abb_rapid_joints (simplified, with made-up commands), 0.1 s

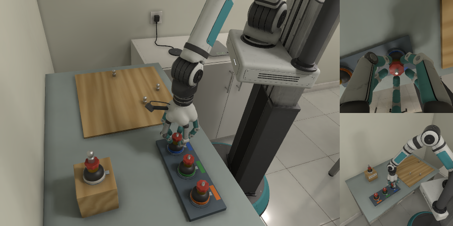R joints -52 36 110 0 34 -168, 364 397 78, 0 0 -100, -77 -64 0, 44, tips 0 -30 147, 28 -9 147, 18 24 147, -17 24 146, -28 -9 146. Torso joints 777. Base. Camera 410 992 668, -2 -77 -64, -100 -5 8
MoveAbsJ [-52.4,36.2,110.0,0.2,33.6,-167.7], v10, fine, tool0;
g_MoveTo 43.7;
Set_thumb [0.0,-29.8,146.6];
Set_index [27.7,-9.5,146.6];
Set_middle [17.6,24.1,146.7];
Set_ring [-17.3,24.3,146.1];
Set_little [-27.7,-9.0,146.4];
Set_torso [776.6];
Set_base [0.0,0.0,0.0];

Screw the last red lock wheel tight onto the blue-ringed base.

MoveAbsJ [-52.4,36.3,110.0,0.2,33.7,-167.2], v10, fine, tool0;
g_MoveTo 40.5;
Set_thumb [0.0,-26.8,146.6];
Set_index [24.7,-8.5,146.6];
Set_middle [15.6,21.1,146.7];
Set_ring [-16.3,22.3,146.1];
Set_little [-24.7,-8.0,146.4];
Set_base [0.1,-0.1,0.0];
